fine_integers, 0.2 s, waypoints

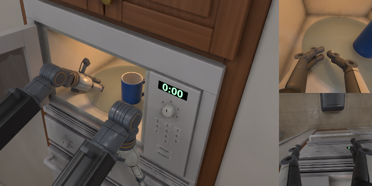R 562 -170 1221, 0 0 -100, 0 100 0, 126, tips 0 -75 146, 12 74 147, -12 74 147. L 812 145 1275, 80 -4 -60, -5 -100 0, 6, tips 0 12 145, 12 -11 147, -12 -11 146. Camera 96 -512 1980, 67 43 -61, 57 -82 5
56214,-16975,122080,-5,-31413,3,12610,0,-7487,14559,1151,7361,14675,-1152,7361,14675,81232,14463,127549,27877,-778,13966,564,0,1182,14536,1152,-1106,14681,-1151,-1078,14609

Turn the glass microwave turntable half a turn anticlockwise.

56295,-16990,122068,-4,-31418,0,12610,0,-7487,14559,1151,7360,14675,-1151,7360,14675,78051,8559,127549,27842,-868,13835,540,0,1212,14575,1152,-1141,14694,-1152,-1141,14694
